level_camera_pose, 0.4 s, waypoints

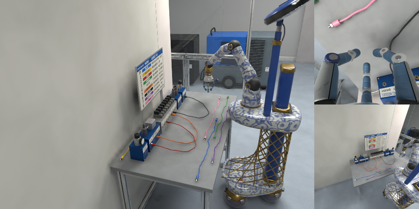R 418 990 2207, 0 100 -1, -96 0 -30, 33, tips 0 -25 146, 21 12 146, -22 13 147. Base. Camera 1928, -3 45 89, 100 7 0
R604748802500600499404500470033t500500500i500500500m500500500 B500500500

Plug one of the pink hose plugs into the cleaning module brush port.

R633757806500600500402500520033
